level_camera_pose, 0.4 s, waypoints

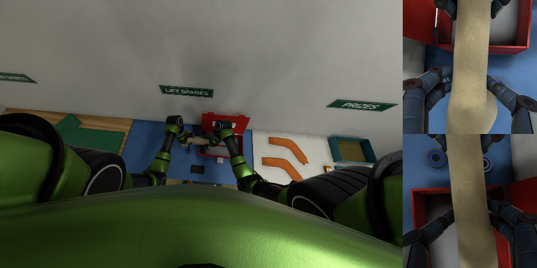R 39 897 324, -35 90 26, 10 -24 96, 37, tips 0 -26 145, 12 29 147, -12 27 147. L -71 896 334, 40 90 19, -10 24 -96, 36, tips 0 26 145, 12 -29 147, -12 -25 146. Base. Camera 1014, 0 92 39, 100 0 0
R510724331465590526510476596037t500500500i500500500m500500500 L482724333540590519490524404036t500500500i500500500m500500500 B500500500

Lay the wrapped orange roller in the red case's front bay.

R510724331465590526510476596023t500517494i500484496m500486496 L482724333540590518489524404021t500484495i500515496m500511497 B499484500
